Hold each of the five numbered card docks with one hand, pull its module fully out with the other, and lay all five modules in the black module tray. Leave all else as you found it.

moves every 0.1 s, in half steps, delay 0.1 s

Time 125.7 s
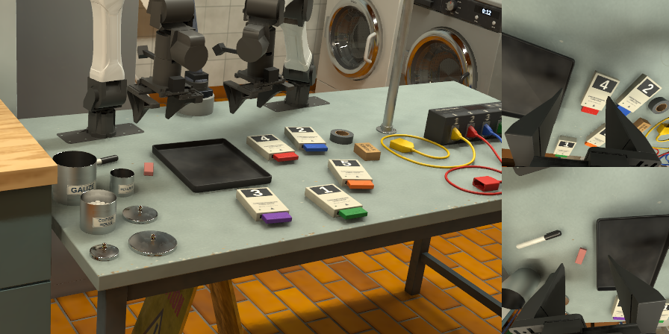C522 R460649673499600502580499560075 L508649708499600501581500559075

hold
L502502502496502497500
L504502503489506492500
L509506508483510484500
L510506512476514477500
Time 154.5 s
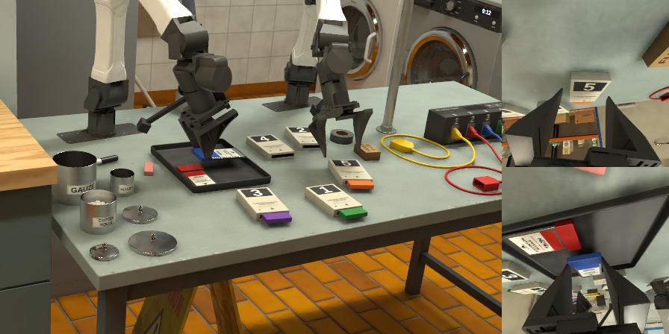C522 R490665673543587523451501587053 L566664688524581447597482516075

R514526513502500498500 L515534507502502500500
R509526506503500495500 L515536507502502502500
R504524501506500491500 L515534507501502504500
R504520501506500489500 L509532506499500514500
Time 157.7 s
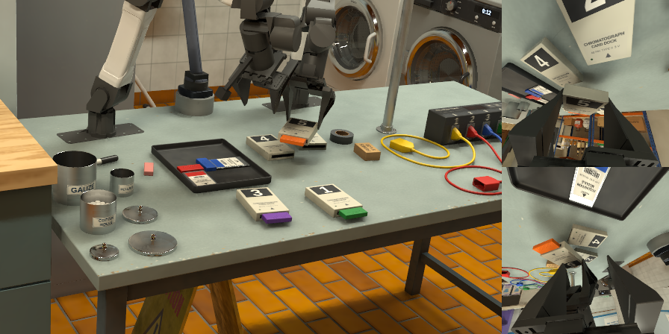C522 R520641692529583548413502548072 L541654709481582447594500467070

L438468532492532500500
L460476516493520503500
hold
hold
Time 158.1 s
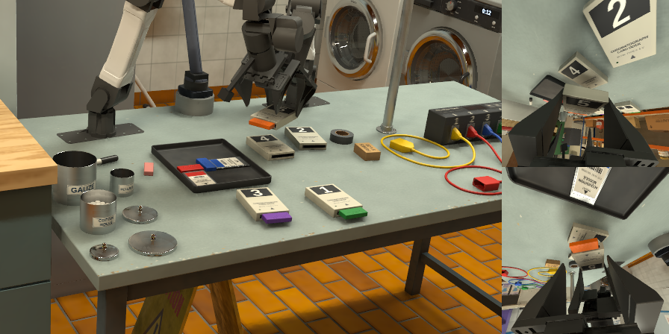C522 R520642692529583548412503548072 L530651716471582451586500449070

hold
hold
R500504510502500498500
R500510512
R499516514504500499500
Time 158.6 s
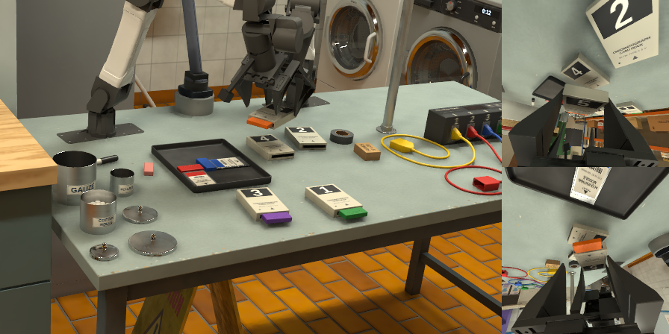C522 R520643693529583548412503548072 L529651717471582451586500449070

R497518516505502497500
R499518516
R499520516503502495500
R501518515
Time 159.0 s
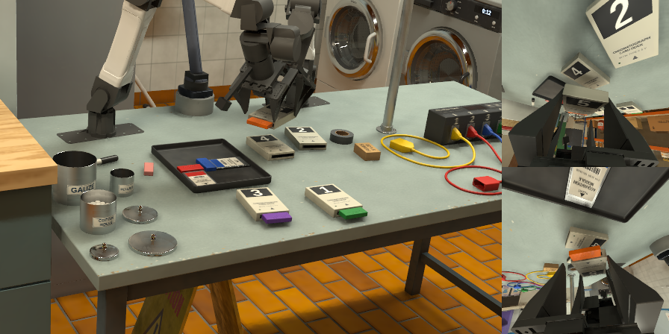C522 R520647694529582549413502549072 L529651717471582451586500449070

R501518515503500496500
R502512513
R502506511
hold
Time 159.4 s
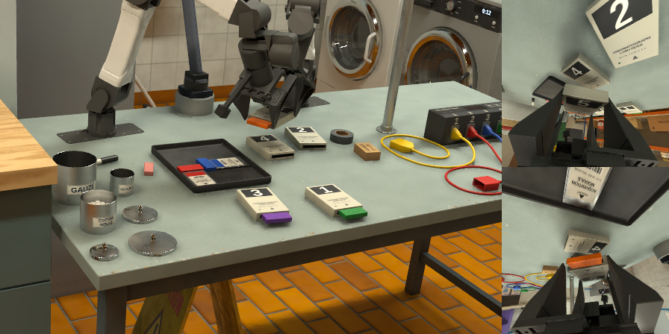C522 R520651696530581549413502550072 L529651717471582451586500449070

hold
hold
R500498508502500498468
hold
R501496506
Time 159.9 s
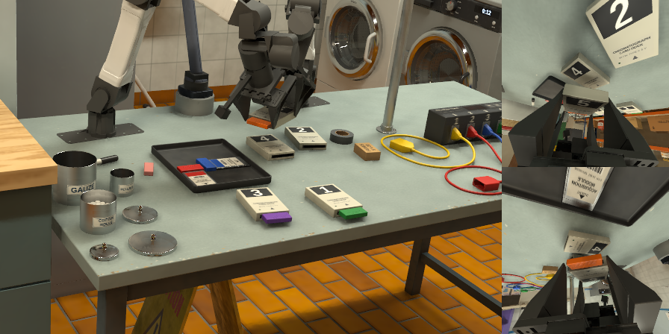C522 R520652696531581549413502550058 L529651717471582451586500449070

R501496506
R489498492498502502500 L504490509498502500500
R473502464490504510500 L521504537509496494500
R460504437481506514500 L535514568523494488500
R451500408472510517500 L545526601536492485500
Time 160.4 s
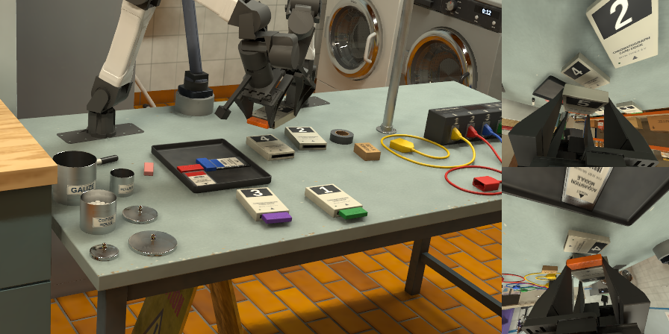C522 R520652695530582549413502550053 L530650717472582451586500450070

R437506379465514521500 L558538636549492481500
R419522355459516528500 L570548676562490478500
R407530338456516534500 L575554701572488478500
R398532330454518537500 L577558714578488479500
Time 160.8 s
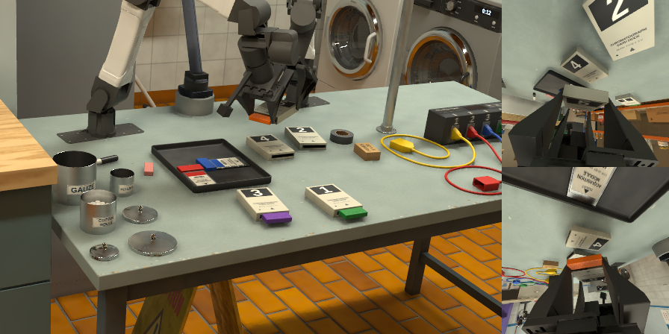C522 R519650691532582548413504549053 L532648719473581448586497450070

R417522365 L556546677
L531526617
L514504550
hold
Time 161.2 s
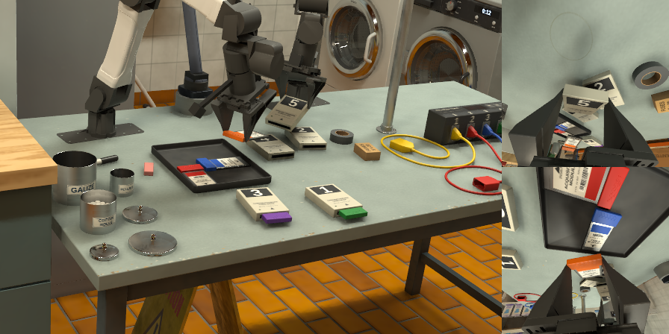C522 R507653672522592532417501556053 L540655744480595476589507454070

hold
L507494504498500498500
hold
hold
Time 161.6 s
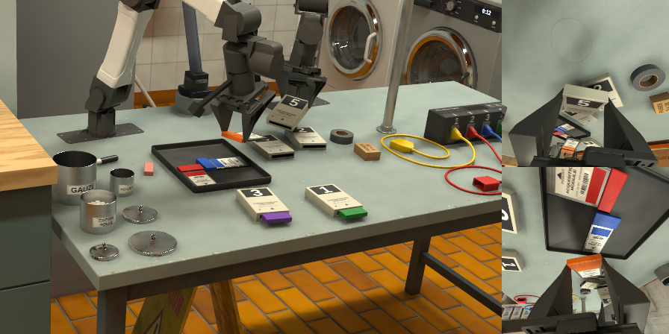C522 R506653671521593531417501556053 L540655745481595477589507455070

R499498494501506496500 L520492463488490498500
R495500487502516492500 L534490423480480496500
R488506477504526489500 L548494385476470497500
R478508467506534489500 L556498368474464499500
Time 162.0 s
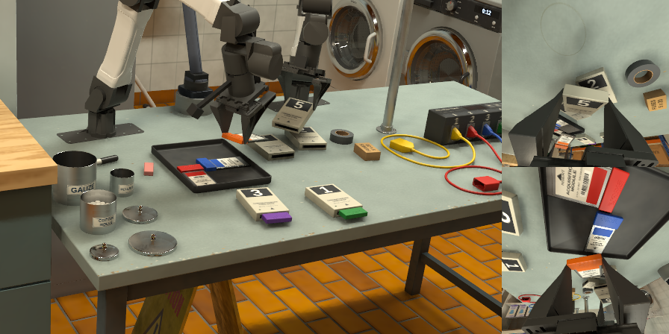C522 R506654670525592530420502561053 L544655738484594471592503461070

R476510458508538489500 L563502364473458501500
R476510456509538487500 L566502367473458501500
R478510459509538487500 L568500367474458499500
R477512461508538489500 L568498369474458499500
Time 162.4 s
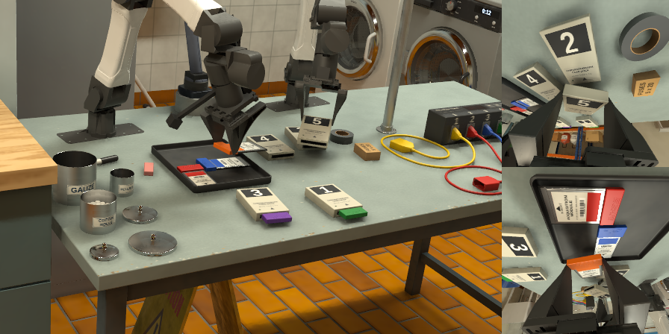C522 R502657662536589527437502577053 L554658716493590456599500484070

R482524468507532493500 L568500365473456501500
R486534479507522495500 L568504369473458501500
R494532491507512497500 L557512389478466500500
R496526497 L544522415482474498500
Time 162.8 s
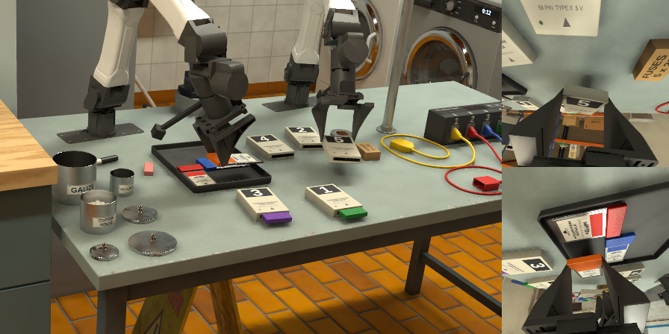C522 R498663657544587523451501587053 L566661693506583444599500512070

R500518500 L526540452490484500500
L515550478494492501500
L508542489496496499500
L507528495498496500510
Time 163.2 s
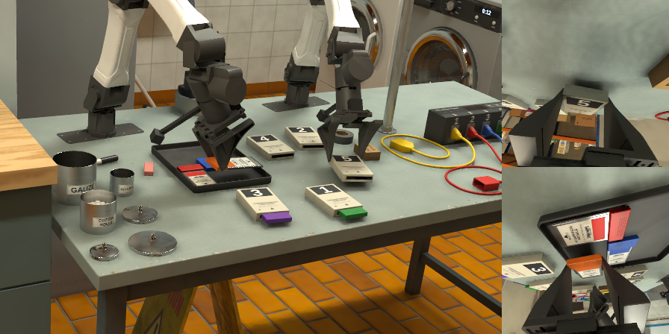C522 R498664657544587523452501588053 L568668688509582443599501517070

L507516493
hold
hold
L504504501500498500500
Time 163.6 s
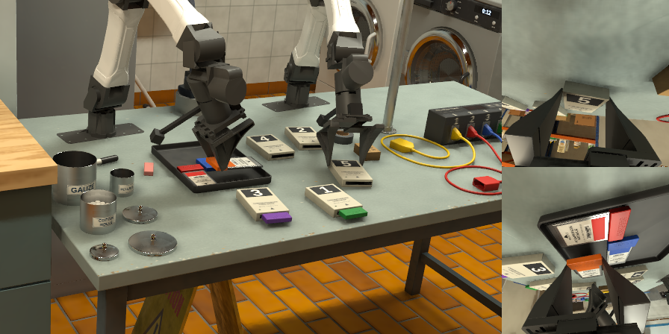C522 R498664657544587523452501588053 L569670687509581442598501517075

L504474493494498501500
L501440484489498502500
L493432472491496502500
L486440458493492505500
L479454432490486508500
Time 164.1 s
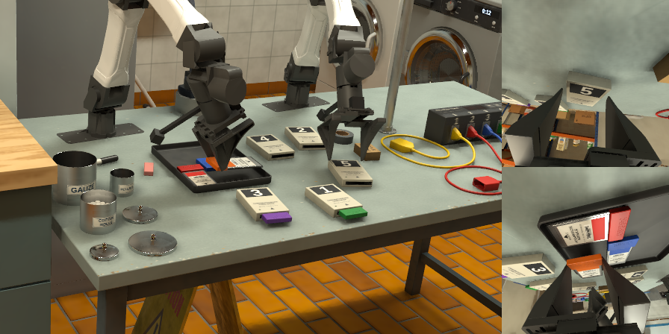C522 R498664657544587523452501588053 L568664686509580441598502519075

L470474406490480510500
L464496397493478513500
L462510398497476516500
L462510405497474516500
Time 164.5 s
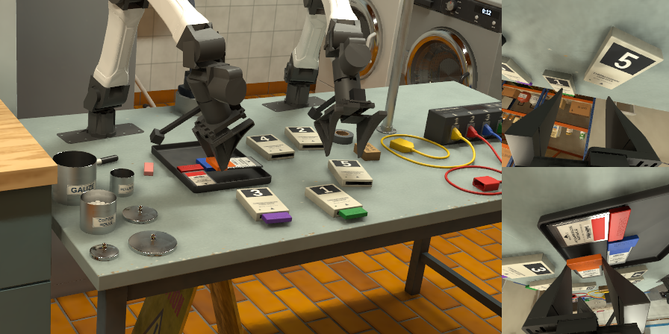C522 R498664657544587523452501588053 L563657668511576436595511530075

L466506409495476513500
L468510426498480510500
L474524448501488506500
L481536474
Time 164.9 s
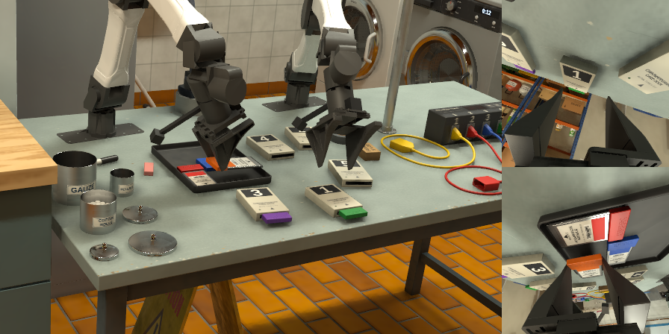C522 R498664657544587523452501588053 L557657653514574434589520542075

L486542489
L493532496504498501500
hold
L496516497
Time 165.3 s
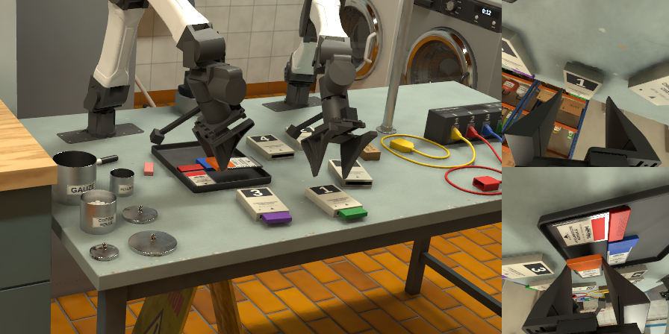C522 R498664657544587523452501588053 L555661651514575435588520543075

hold
hold
hold
L495518495500498500500
L491522492
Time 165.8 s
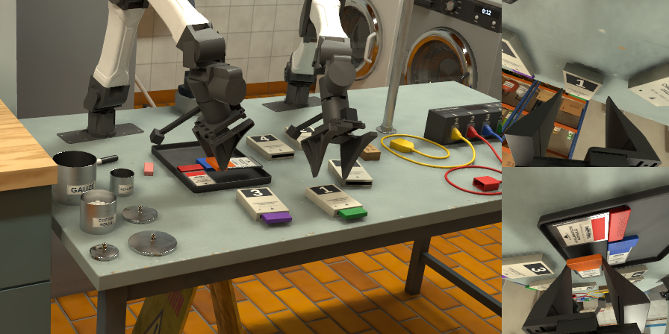C522 R498664657544587523452501588053 L555662651514575435588520543075

L486530489
L484538491502500500500
L482540490
L484532487
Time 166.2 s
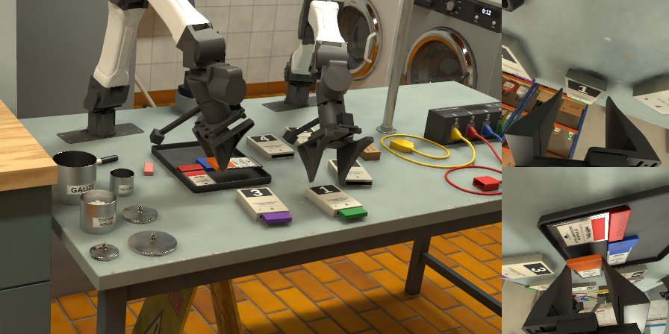C522 R498664657544587523452501588053 L553665649514575435588521542075

L486526487
R500510502 L490520490501498496500
R503514507 L492518490507498485500
R507520514502500498500 L493520493511500476500
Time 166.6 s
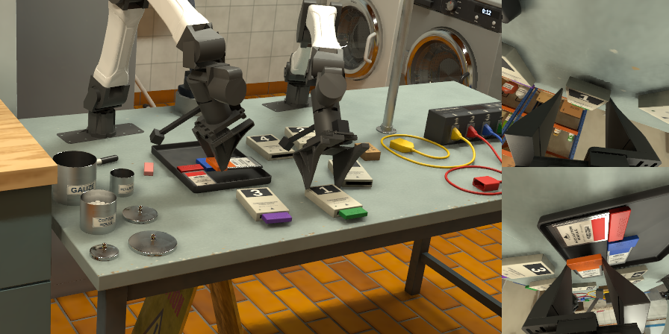C522 R498664657544587524452501588053 L552668648515575436588519543075

R509526514 L495520495513502476500
R513528517 L496518499512502480480
R517528518 L496514499509502487500
R517528516505498497500
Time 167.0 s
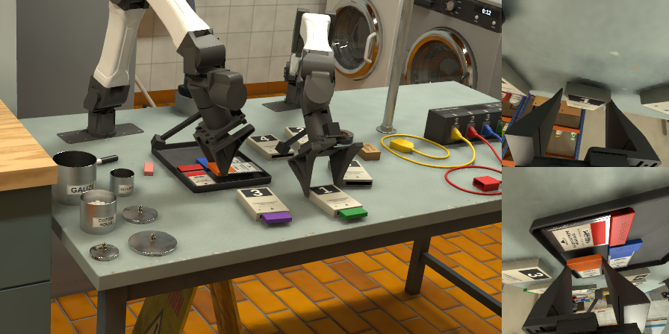C522 R500668658545586523452501588053 L552669648526576441590504544070

R511528508505500495500
R504528503506500491500
R501524504506500489500
R502518502508500489510 L496506499
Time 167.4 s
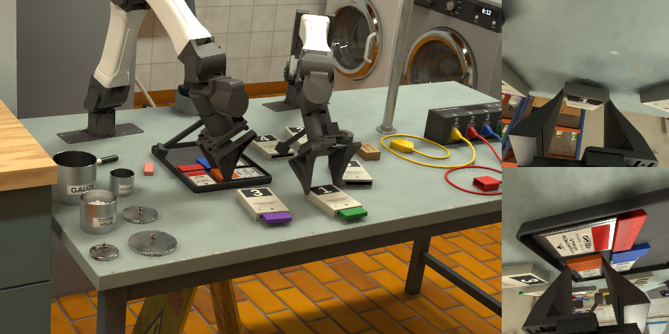C522 R501671659547585525452502588053 L552669648526576441590503544070

R502514502506500493506 L495472493496500497500
L496434489491502496500
L493424494490508498500
L490428508492516498500
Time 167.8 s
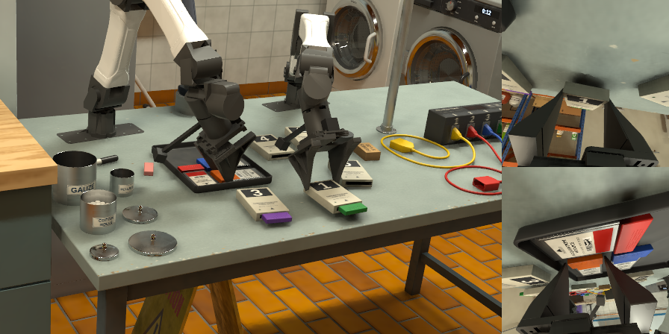C522 R502672659551582526452502588063 L551666648526576441590503544070

L492424519490526498500
R498510502 L498414522482534496500
R500484498500498498500 L495412524476540497500
R507454497497498495500 L497420526476542497500
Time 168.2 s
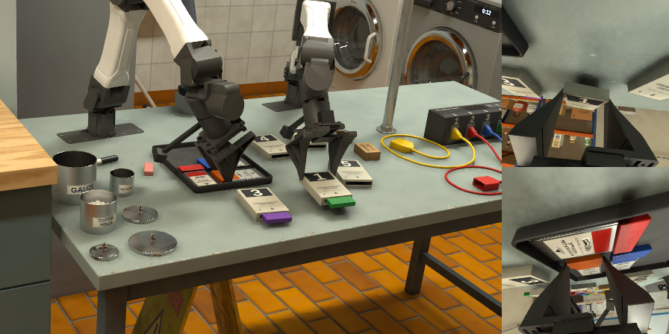C522 R502671659551582526452502588059 L550663655516578440596501527070

R518424504495494497500 L496434532480544496500
R534404511490488500500 L495446536485544495500
R554402525489478504500 L490454539487544495500
R569408543492472509513 L486454540487544495500
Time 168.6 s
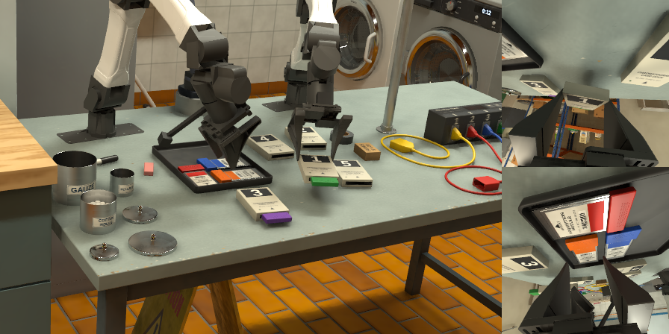C522 R505661661548583527448502585059 L548657664499576435600501499070

R575412550494470511500 L485452542486544497500
R574422548493470513500 L485450544488544498500
R559444543493474513500 L487448542488544500500
R544470536496480511500 L487448542486546499500
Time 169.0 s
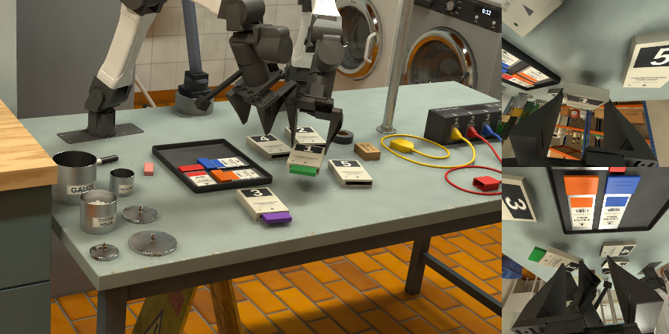C522 R520643670537587531432503573072 L545655676480577439595500468070

R526500524 L485452544486546499500
R516520513499496506500 L482456547488546500500
R507522507499500504500 L482458547488546500500
L484458546488544500500
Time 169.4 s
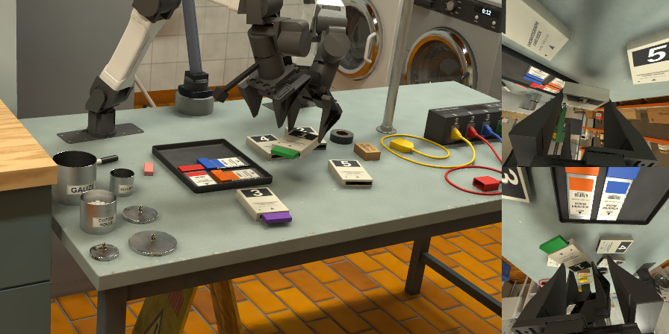C522 R523643672533589532429502570072 L542652684465576445584499446070

L486460538490538500500
L488464528490530500500
L493470515489520502500
hold
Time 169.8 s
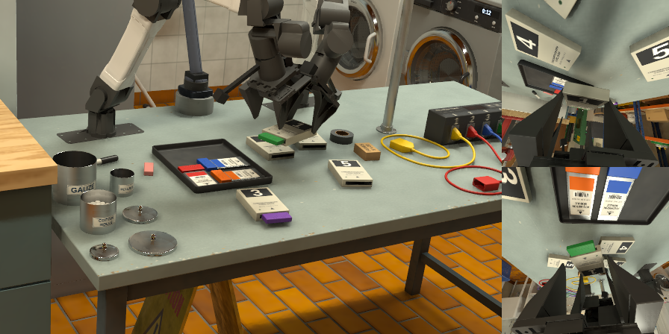C522 R523643673534589532429502570072 L540650692455576453570498428070

hold
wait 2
R503506507500496498500
R506506511502494492500
R511514517502492490500
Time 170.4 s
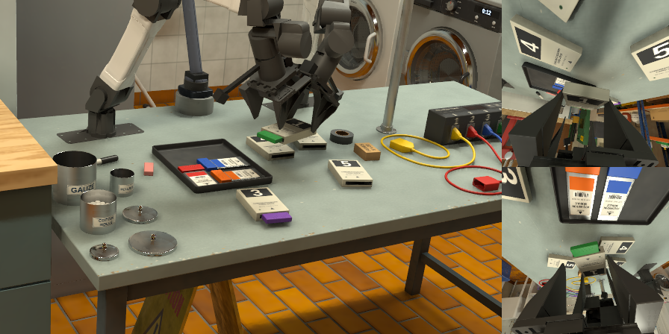C522 R524643673534589532429502570072 L540650692454576453569498428070

R513520517500492490500
R513518515500492490500
R510516512
R508510510501498494500
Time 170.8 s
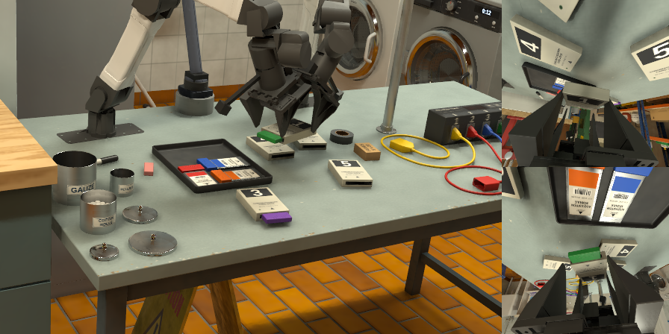C522 R525649675535587534426503567072 L540650692454576453569498428070

R506506509
R504498509
R502494509501500496500
hold
